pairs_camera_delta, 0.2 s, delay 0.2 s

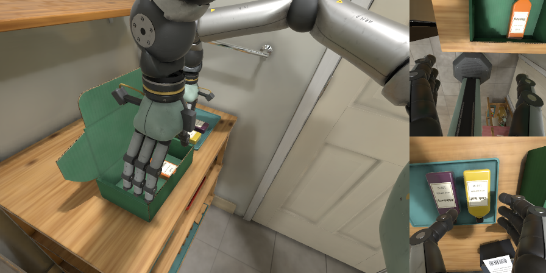R -69 -73 743, -12 77 63, -39 55 -74, 67, tips 0 -43 145, 23 42 146, 0 42 146, -23 42 147. L -78 48 382, -12 77 63, 45 -52 72, 126, tips 0 76 145, 23 -74 147, 0 -74 147, -23 -74 147. Base. Camera 522, 13 -76 -63

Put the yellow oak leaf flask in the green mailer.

R: position x=+0 y=+8 z=+4 rotation rx=+0.3 ry=+0.2 rz=+0.3 grip=-1 index index_x=+0 index_y=+0 index_z=+0 middle middle_x=+0 middle_y=-1 middle_z=+0 ring ring_x=+0 ring_y=+0 ring_z=+0 | L: position x=+1 y=+1 z=-2 rotation rx=+0.0 ry=+0.0 rz=+0.1
